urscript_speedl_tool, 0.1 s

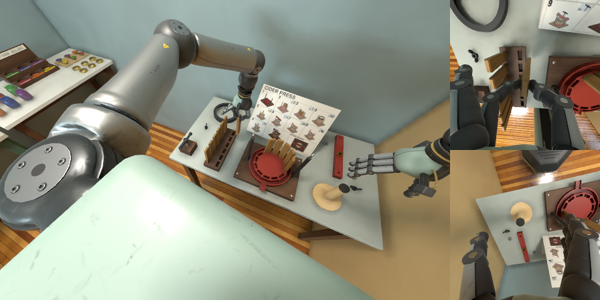R 465 428 162, -1 100 0, -85 0 52, 126, tips 0 -75 145, 23 74 147, 0 74 147, -23 74 147. L 76 591 577, -7 100 5, 87 9 -49, 5, tips 0 13 144, 23 -90 139, 0 -10 146, -23 -90 139. Base. Camera 798, 0 85 53, 100 0 0

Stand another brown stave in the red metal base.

speedl(in_tool([0.000, 0.000, 0.000, 0.00, 0.00, 0.00]), a=5) # right
rq_move(0) # right
set_thumb([0.000, 0.000, 0.000]) # right
set_index([0.000, 0.000, 0.000]) # right
set_middle([0.000, 0.000, 0.000]) # right
set_ring([0.000, 0.000, 0.000]) # right
speedl(in_tool([-0.066, 0.226, -0.062, -0.01, 0.08, 0.57]), a=5) # left
rq_move(255) # left
set_thumb([0.000, 0.000, 0.000]) # left
set_index([0.000, 0.038, 0.024]) # left
set_middle([0.000, 0.000, 0.000]) # left
set_ring([0.000, 0.042, 0.026]) # left
set_base([0.000, 0.000, 0.00])
